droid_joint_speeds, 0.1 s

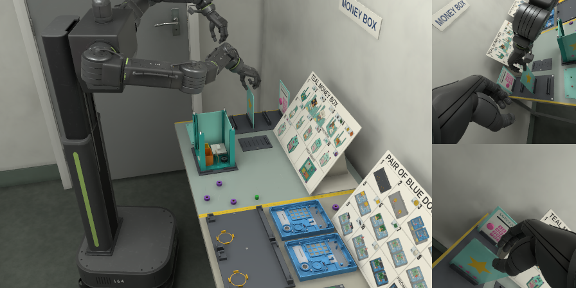R joints 78 -6 -94 69 39 -66 72, 572 168 176, 10 2 -99, 96 27 10, 19, tips 13 23 104, 20 55 105, 5 55 105, -8 34 55, -18 33 50. L joints 127 91 -117 124 92 -62 5, 432 328 314, 0 0 -100, -88 48 0, 15, tips 13 -25 104, 20 -53 106, 5 -53 105, -8 -34 56, -18 -33 50. Torso joints 787. Base. Camera 538 -1541 1092, -5 82 -58, 100 5 -2

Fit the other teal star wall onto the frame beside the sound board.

[-0.08, 0.00, -0.04, -0.06, -0.07, 0.08, 0.02, 0.76, 0.000, 0.000, 0.000, 0.000, 0.000, 0.000, 0.000, 0.000, 0.000, 0.000, 0.000, 0.000, 0.000, 0.000, 0.000, 0.00, 0.00, 0.00, 0.00, 0.01, -0.01, 0.00, 0.81, 0.000, 0.000, 0.000, 0.000, 0.000, 0.000, 0.000, 0.000, 0.000, 0.000, 0.000, 0.000, 0.000, 0.000, 0.000, -0.002, 0.000, 0.000, 0.00]
